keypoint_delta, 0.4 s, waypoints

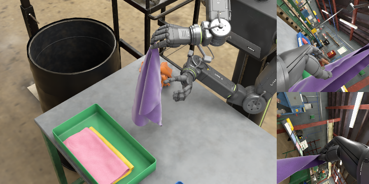R 42 695 864, -81 53 23, -57 -66 -50, 0, tips 11 34 105, 18 43 106, 3 40 106, -11 38 103, -23 40 92. L 111 919 898, -87 -17 -46, -47 0 88, 54, tips 13 -6 105, 17 -72 105, 3 -73 105, -11 -73 102, -23 -74 92. Base. Camera 1975, -1 72 69, 100 1 0

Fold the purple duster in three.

R500500500499500500499500500t503520492i499488495m501493496r500500500l500501500 L475498480499499504503499496t500500500i500500500m500500500r500500500l500500500
